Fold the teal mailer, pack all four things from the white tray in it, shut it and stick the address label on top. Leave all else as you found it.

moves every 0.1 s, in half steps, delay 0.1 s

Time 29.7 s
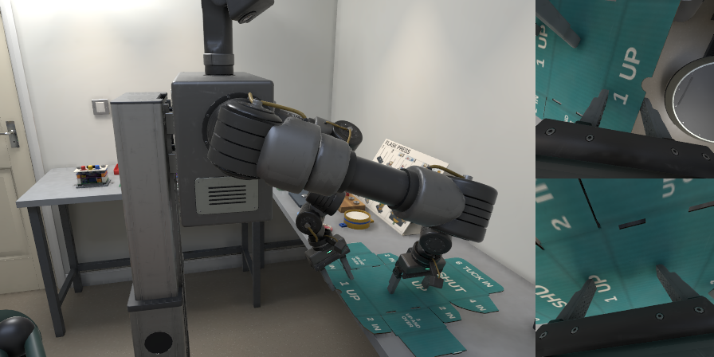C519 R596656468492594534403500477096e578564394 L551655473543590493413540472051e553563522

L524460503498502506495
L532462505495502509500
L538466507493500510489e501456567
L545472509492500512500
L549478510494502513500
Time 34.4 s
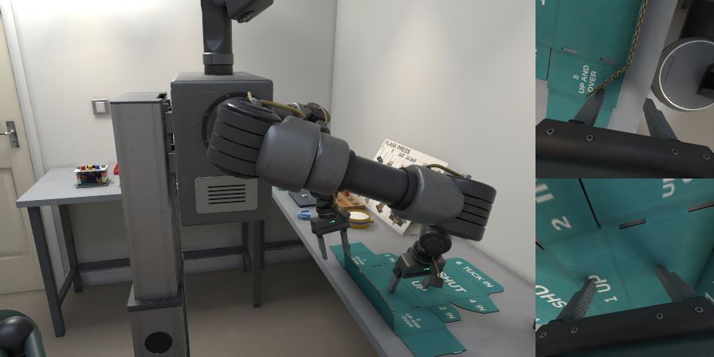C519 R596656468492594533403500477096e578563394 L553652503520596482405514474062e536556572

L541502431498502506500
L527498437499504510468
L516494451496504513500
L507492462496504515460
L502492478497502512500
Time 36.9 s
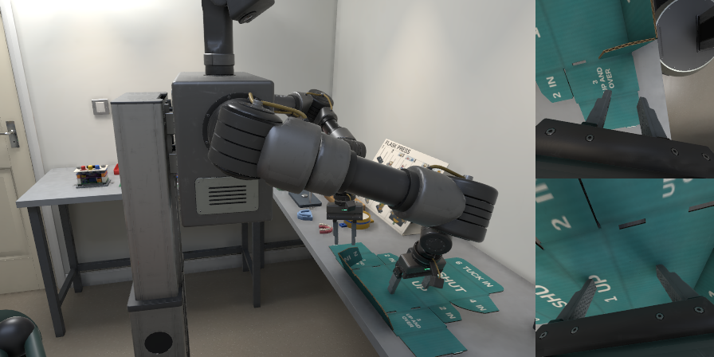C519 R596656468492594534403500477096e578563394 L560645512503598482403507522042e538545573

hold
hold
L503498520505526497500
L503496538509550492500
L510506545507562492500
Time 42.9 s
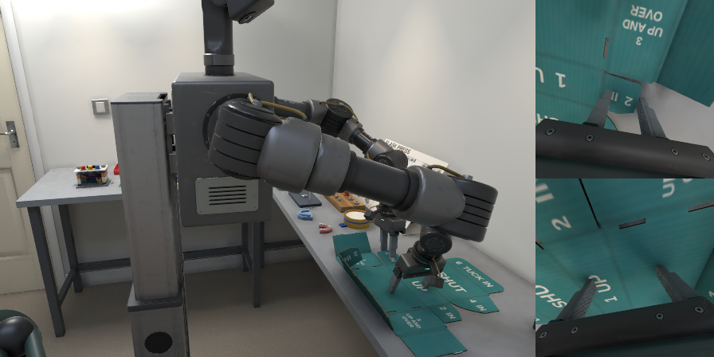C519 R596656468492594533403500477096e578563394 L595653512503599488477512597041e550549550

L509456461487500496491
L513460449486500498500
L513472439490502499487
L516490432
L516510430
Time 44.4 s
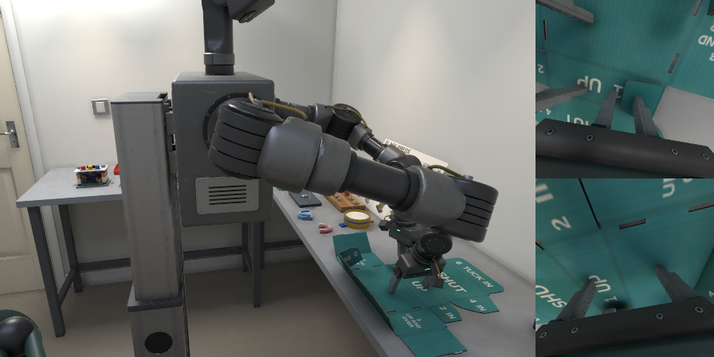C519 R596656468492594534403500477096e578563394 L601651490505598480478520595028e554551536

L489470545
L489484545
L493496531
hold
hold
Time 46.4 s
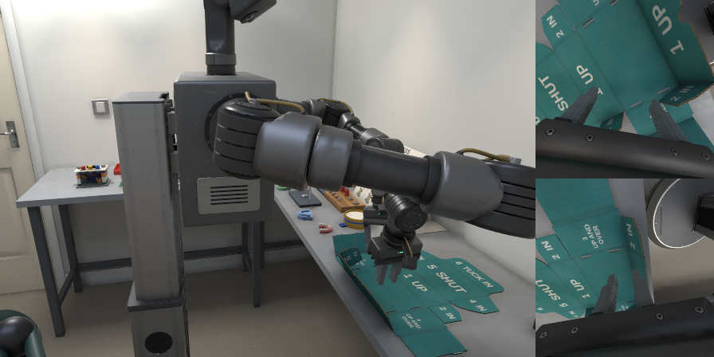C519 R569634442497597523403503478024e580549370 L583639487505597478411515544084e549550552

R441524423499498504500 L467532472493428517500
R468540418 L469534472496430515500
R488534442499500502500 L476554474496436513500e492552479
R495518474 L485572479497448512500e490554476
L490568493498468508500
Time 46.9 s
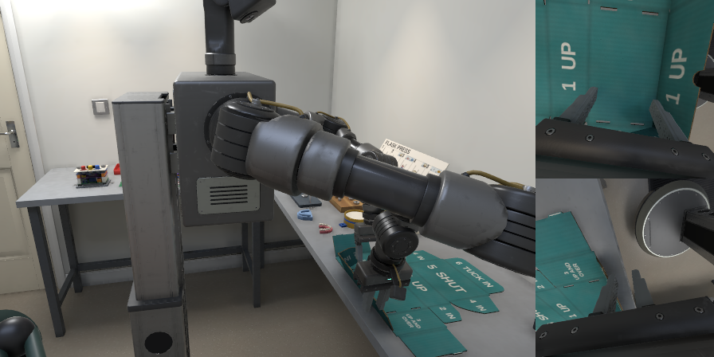C519 R559640425495597522403500477024e574554353 L576652479505597477402501482084e547565548

L494546505
L496530507
R496500499 L496530505
L496532505
hold
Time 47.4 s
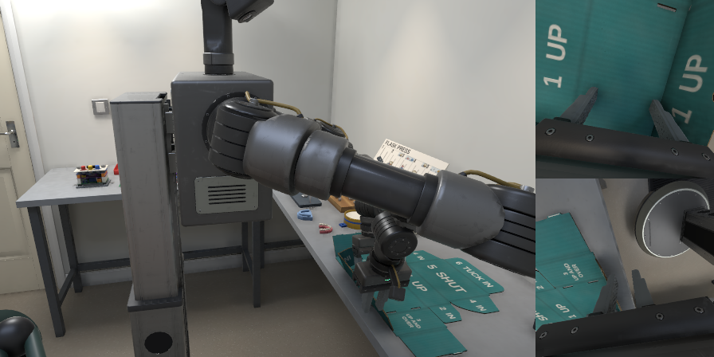C519 R558639425495597522403500477024e574554353 L576657480506597476403500476083e545568548

hold
hold
hold
hold
hold
R506504502
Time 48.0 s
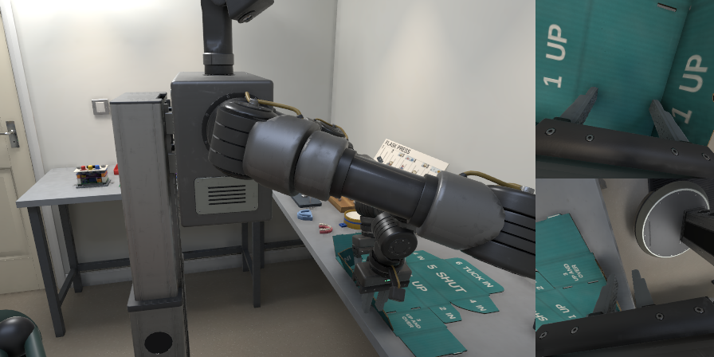C519 R558640425495597522403500477024e574554353 L576657480506597476403500476083e545568548

R508506502
hold
hold
hold
R502544501501502496512
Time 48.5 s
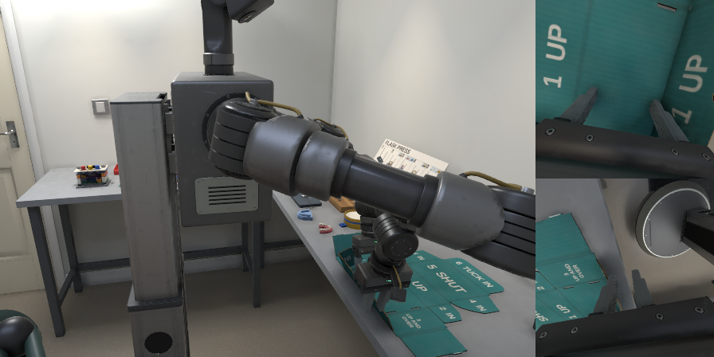C519 R559640425495597522403500477024e574554353 L576657480506597476403500476083e545568548

R506580502501502488534
R527576506503504482500
R554540516504504480527e494524505
R561516532504504487500e508504523
R551512548e518500547
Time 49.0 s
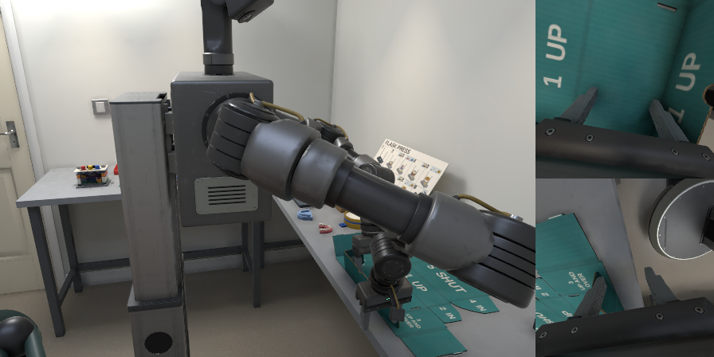C519 R566651428508596525403514480062e571563354 L576657480506597476403500476083e545568547

R535512564
R522506575499500502490
R507502575499500504500
R497498568498498508470
R491496552496496513500
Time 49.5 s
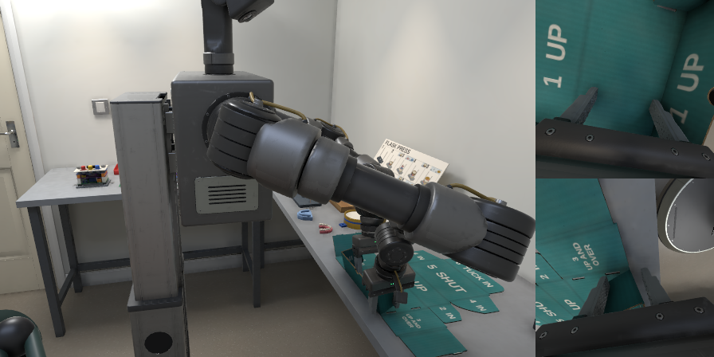C519 R571652443507597525403512480045e576564367 L576657480506597476403500476083e545568548

R491492537496496515462
R494494519499498512500
R496496507500498508500
R501496504
R499496504501498502500
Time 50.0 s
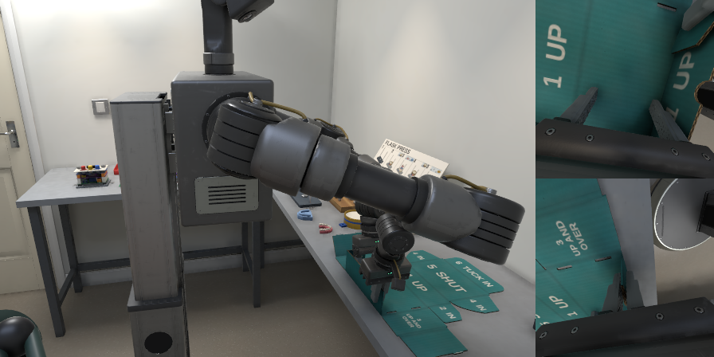C519 R569651449497598522403502478007e578563377 L576657480506597476403500476083e545568548

R497494503501498504500
R495492503501498504525
R499492502
R506492502
R501508498498500499500 L500502500500500500500
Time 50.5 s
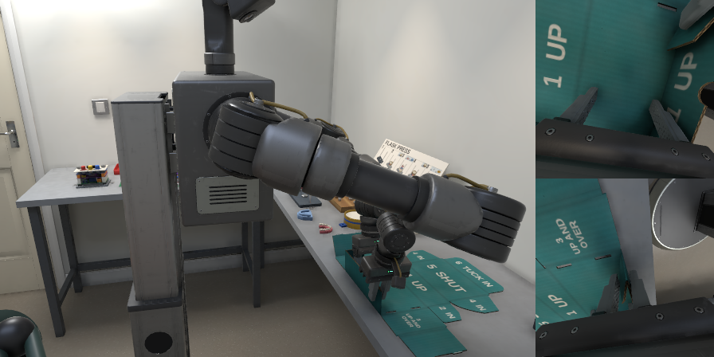C519 R569650449496597522403501477032e578562377 L576657480506597476403500476083e545568548

hold
hold
R499502498
hold
R499502498500500500508 L496506499
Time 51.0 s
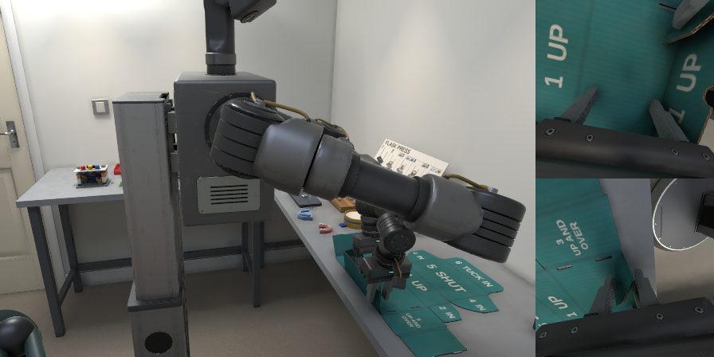C519 R569651449496598521403501477032e578563377 L576656480506597476403500476083e545568548

L496514501500502500500
R498502499502500501463 L495522503
R496500499 L495522503500504500500
R496500499
R498500499
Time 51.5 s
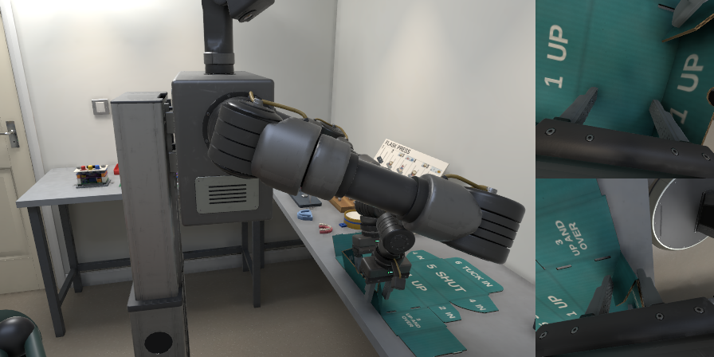C519 R568650449496597522403501477031e578563377 L576657480506597476403500476083e545568548

R500500500
R498498499501500502500
R496498499501498502525
R501496498
R506494500
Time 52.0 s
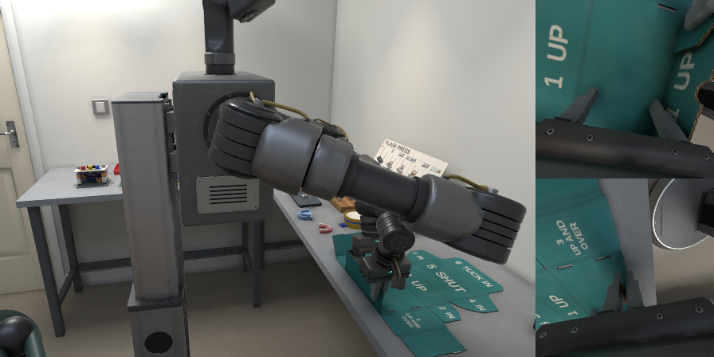C519 R568650449496597522403501478007e578563376 L576657480506597476403500476083e545568548

R513494499
R514500494499500502517
R519502476
R522502454499500502497
R524498432
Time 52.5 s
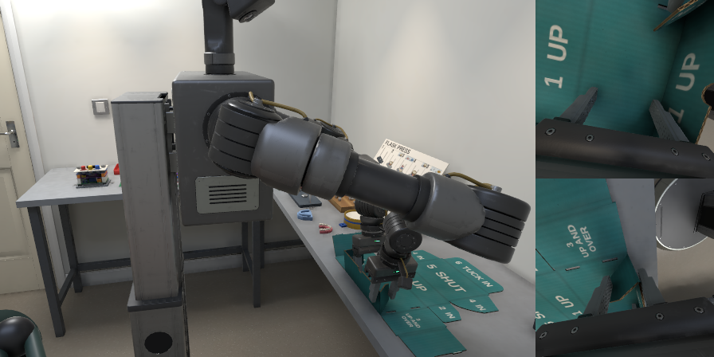C519 R572649446495597522403500477043e578561374 L576657480506597475403500476083e545568548

R522494425501492498500
R523490434500470494500
R524490447497448489500e501466473
R525490455496436486500
R525492457496434486500
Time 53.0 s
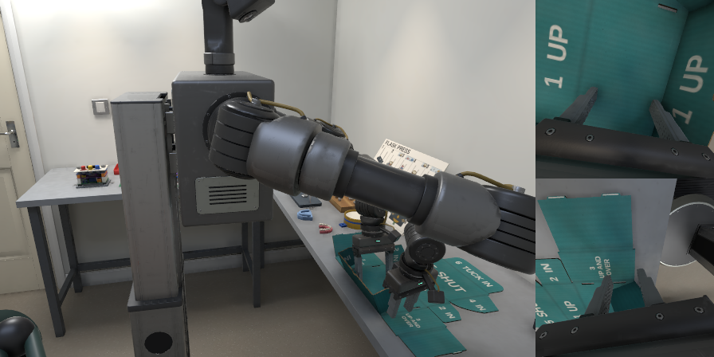C519 R578646429495598519414506449040e576554359 L576657480506597476403500476083e545568548

R524492455496434486500
R525496457498436487500
R529510465497438489500
R531524472496438491500
R530530475498438491500
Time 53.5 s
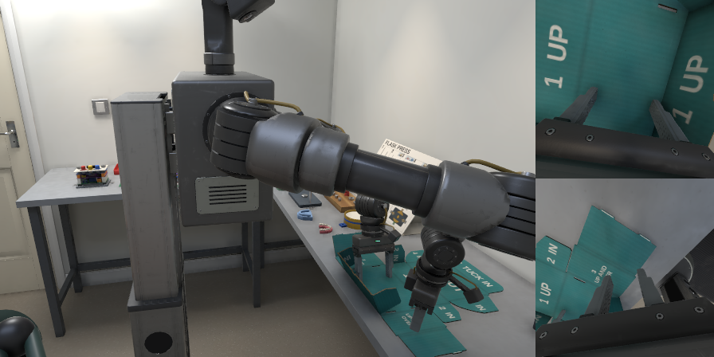C519 R585647420496599514455511411040e576550356 L576657480506597476403500476083e545568548

R530532475498438491500e505498512
R530532475498438491500e506500516
R534530476499438489500e506500516
R532530476499438489500e506500516
R529530477498446491500
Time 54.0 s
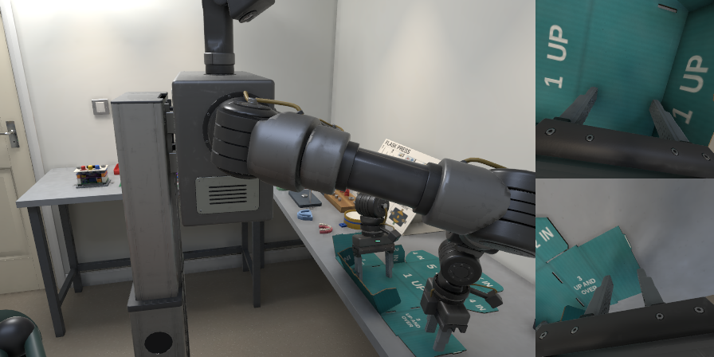C519 R592654413497599511508512401040e576549357 L576657480506597476403500476083e545568548

R518526489499466496500
R504520499
R498512508
R496508513
R493508523
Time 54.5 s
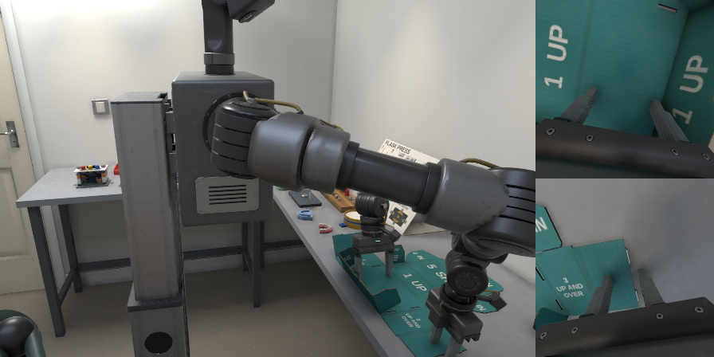C519 R595657412498599510523510403041e577550360 L576657480506597476403500476083e545568548

R492508529
R493506523
R495504517
R496494513
R496482515508500502500
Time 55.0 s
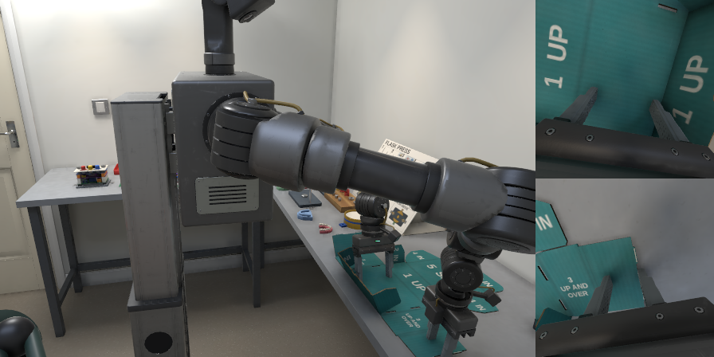C519 R594657415498600509523509403041e578550362 L576657480506597476403500477083e545568548

R494470519510500503500
R495462526512500503500
R491454537513500504500
R490450549516500503500
R484456568514500502500
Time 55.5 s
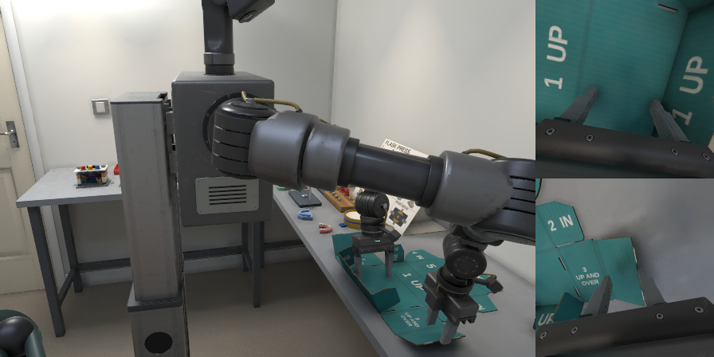C519 R593646418497599515523516404042e577545358 L576657480506597477403500477083e545568548

R480472584512500503500
R479494596
R482512584
R500512537
R518498487
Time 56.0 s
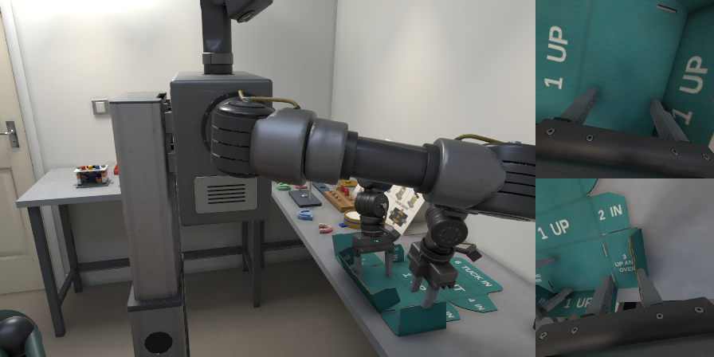C519 R589640436495598519523519405039e580544368 L576657480506597475403500477083e545568548

R530482461
R535480466e497480480
R544492484498500499500e504486509
R555508497494500498500e508496536
R560516503492500498500e510502551
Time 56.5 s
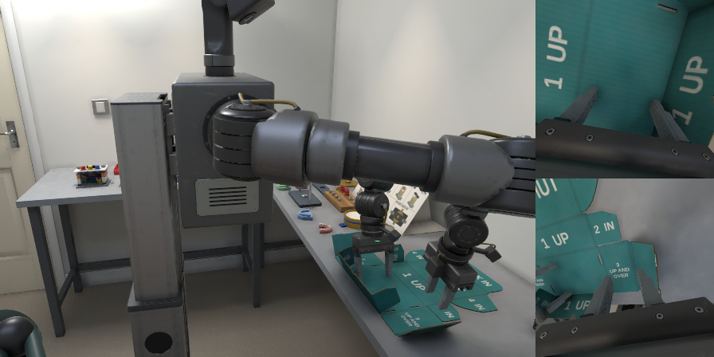C519 R599637430496598518523519404040e580540366 L576657481506597476403500477083e545569548

R554518501494500498500
R534512499
hold
hold
R500504500
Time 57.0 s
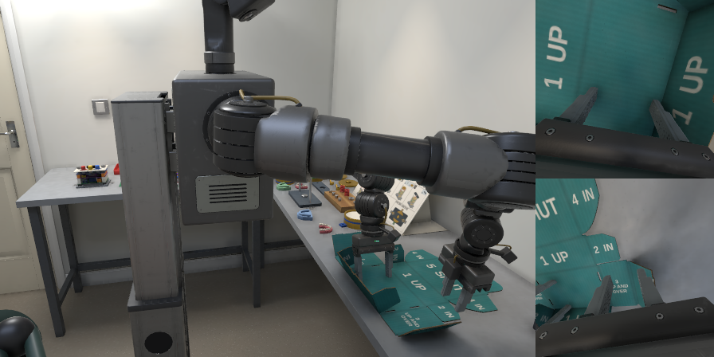C519 R606639430496599516523516404040e581540371 L576657481506597476403500477083e545568548

hold
R510516509498500499500
R521530523496502499500
R530540534494502500500
R531544536494500500500
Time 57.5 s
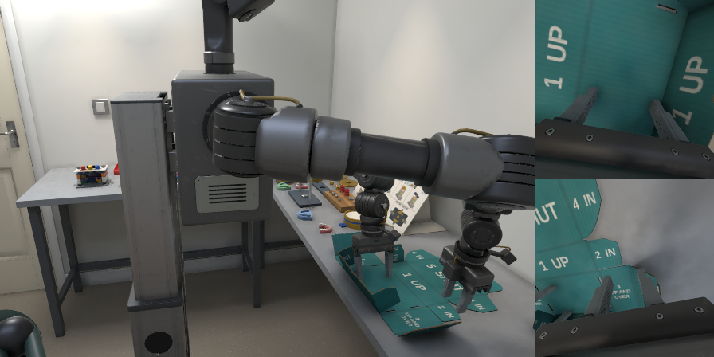C519 R609642433497599514522515404040e582542375 L576657481506597476403500477083e545568548

R524554534494500498500
R509568528494500498500
R501564519
R499546510
R498526506
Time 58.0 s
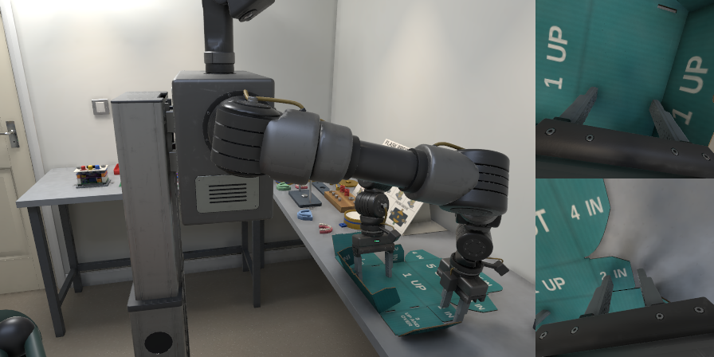C519 R613656440497599510523510403040e581552392 L576657481506597476403500477083e545568548

R498512506
R496508513
R494508519
R494506521
R494504513
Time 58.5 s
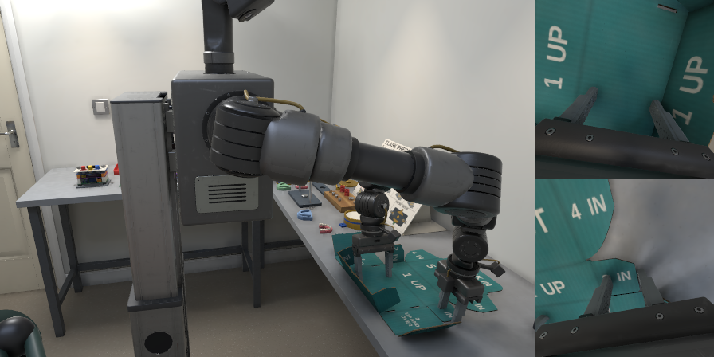C519 R612657442498600509522509403041e581554395 L576657481506597476403500477083e545568548

R495498511
R495490511506500502500
R494478513508500502500
R493470517510500503500
R490462526513500504500
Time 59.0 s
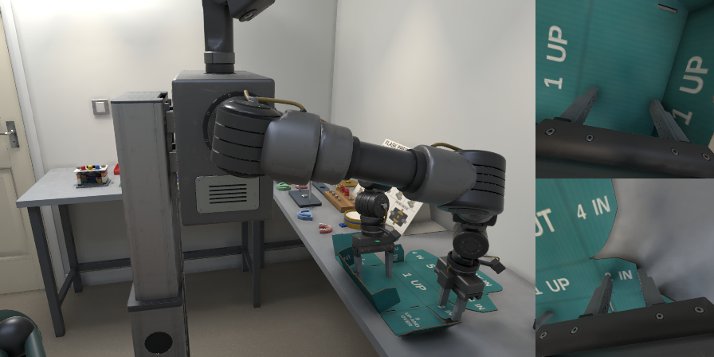C519 R612654442498599510522510403041e581552394 L576657481506597477403500477083e545568548

R489456538515500504491
R486460550513498504500
R482468561513498504489
R481488567
R479508571
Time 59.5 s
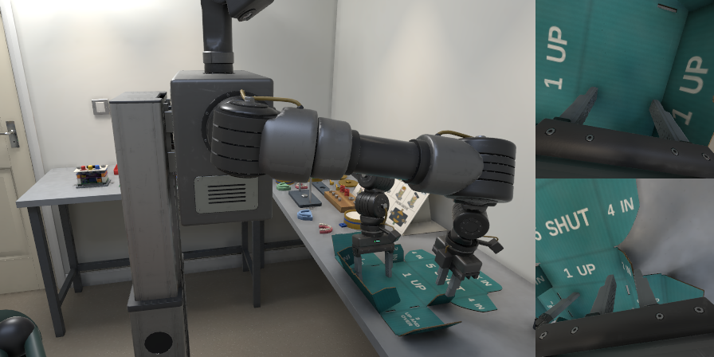C519 R611642451497598518522518404029e582546391 L576657481506597477403500477083e545568548

R483526566
R489540559
R495556540
R497564524
R496554515 L496522499
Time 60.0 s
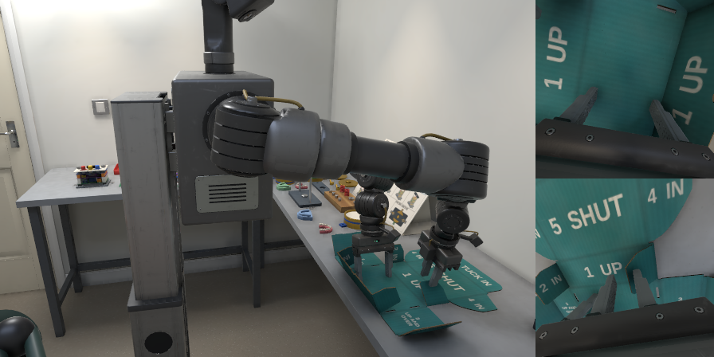C519 R608650466495598519522520405028e580552406 L576657481506597476403500477083e545568548

R495544509
R498520499
R502488494
R506470481
R507460469
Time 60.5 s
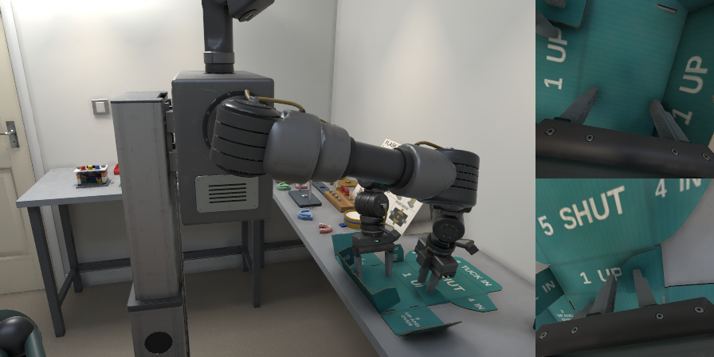C519 R607653466495598520522520405028e579555408 L576657481506597476403500477083e545568548

R508468457
R510480451
R509492463
R503498482
R501502496
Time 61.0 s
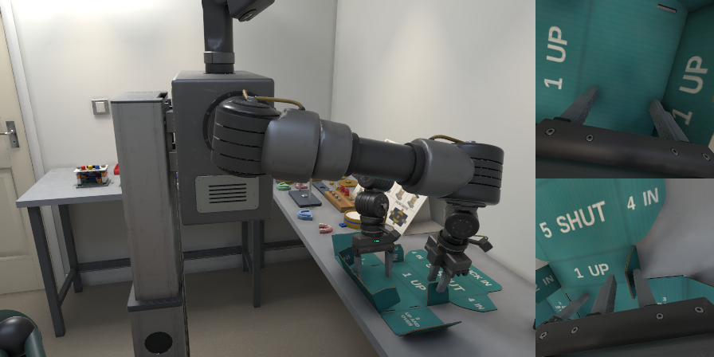C519 R609646457496598520522520405028e582549396 L576657481506597476403500477083e545568548

hold
hold
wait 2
R499504498
R497506495
hold
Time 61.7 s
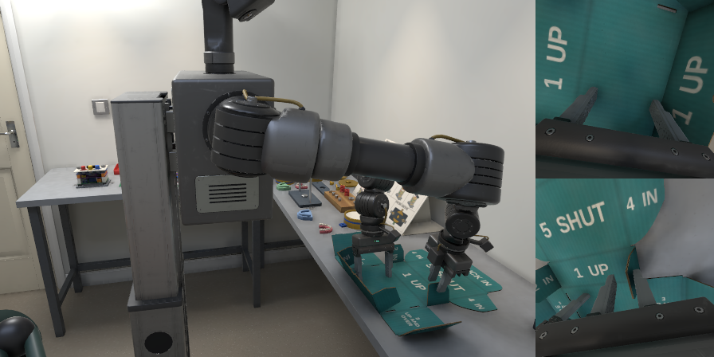C519 R609646457495598520522520405028e582549397 L576657481506597476403500477083e545568548

R499504498
hold
hold
R510512493490500497497
R520522487478500496500
R527526487471498494497
